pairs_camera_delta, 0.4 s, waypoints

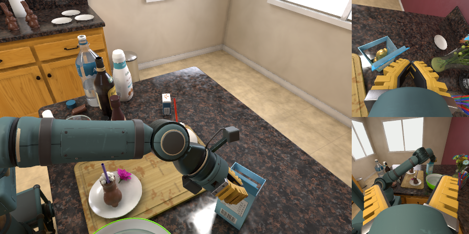R -652 103 189, 78 -34 52, 62 44 -65, 87. L 128 155 477, 74 58 33, 5 44 -90, 0. Camera 689, 2 -75 -66

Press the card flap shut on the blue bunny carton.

R: position x=+1 y=+0 z=+0 | L: position x=+39 y=-25 z=+34 rotation rx=+0.0 ry=+0.1 rz=+0.0 grip=+1
